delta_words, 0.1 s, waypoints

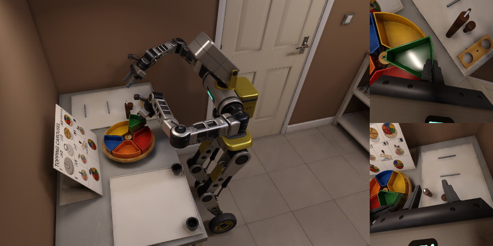R -300 952 1369, -66 70 -27, -38 0 92, 52. L -209 1062 1194, -45 86 25, 50 0 87, 4. Base. Camera 1188, 2 68 74, 100 -3 0

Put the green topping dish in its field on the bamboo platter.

R right 0 L down 11 near 1 tipaway 0 close 4 B500500500
